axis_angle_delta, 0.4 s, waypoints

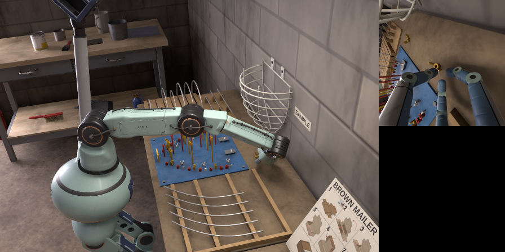R 655 -24 839, 5 71 -70, -6 -70 -71, 19, tips 0 -18 147, 15 9 147, -15 9 146. Base. Camera 125 -1310 1871, 14 84 -53, 98 -20 -7

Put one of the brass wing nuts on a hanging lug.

position: -0.7 3.2 -1.7; rotation: -0.71 0.02 0.70 4.2; gripper: 2.0; index: 0.0 0.0 -0.1; middle: -0.1 0.1 0.0
base: 0.0 0.0 0.0
